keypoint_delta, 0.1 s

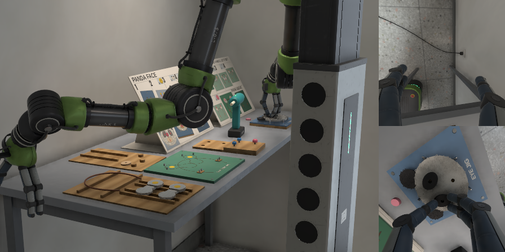R 353 442 2172, 0 100 0, 62 0 -79, 17, tips 0 -16 145, 12 18 147, -12 17 147. L -405 428 1103, -17 99 -3, -81 -12 57, 126, tips 0 75 145, 12 -74 147, -12 -74 147. Base. Camera 495, 0 23 97, 100 0 0

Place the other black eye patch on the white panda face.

R500502500510499488490499509t500505498i500496499m500495498 L500500500500500500500500500 B500500500
